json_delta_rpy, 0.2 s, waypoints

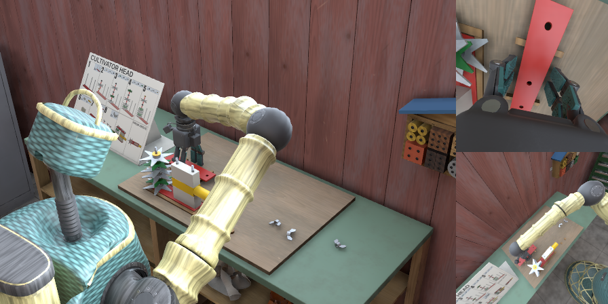R 700 216 39, 0 0 -100, 100 -9 0, 65. Camera -588 -949 1194, 67 52 -54, 60 -80 -3

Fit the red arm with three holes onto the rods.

{"arm": {"position": {"x": 0.1, "y": 0.0, "z": -0.1}, "grip": 0.34}}
